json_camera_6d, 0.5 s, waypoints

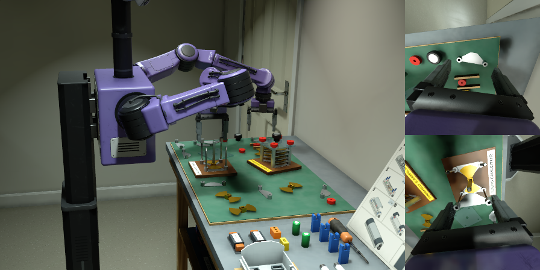R 34 7 1792, -1 95 30, -98 5 -21, 85. L 251 -31 2106, -2 95 30, 100 4 -7, 94. Base. Camera 673, 2 -95 -30
{"right": {"position": [0.034, 0.007, 1.792], "rotation": [0.215, 0.295, -0.931, -0.977, 0.053, -0.209], "gripper": 0.085}, "left": {"position": [0.251, -0.031, 2.106], "rotation": [0.077, -0.300, 0.951, 0.997, 0.040, -0.068], "gripper": 0.094}, "base": [0.000, 0.000, 0.000]}

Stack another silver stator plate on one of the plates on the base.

{"right": {"position": [0.033, 0.024, 1.797], "rotation": [0.215, 0.295, -0.931, -0.976, 0.053, -0.209], "gripper": 0.073}, "left": {"position": [0.251, -0.031, 2.106], "rotation": [0.077, -0.300, 0.951, 0.997, 0.041, -0.068], "gripper": 0.094}, "base": [0.000, 0.000, 0.000]}
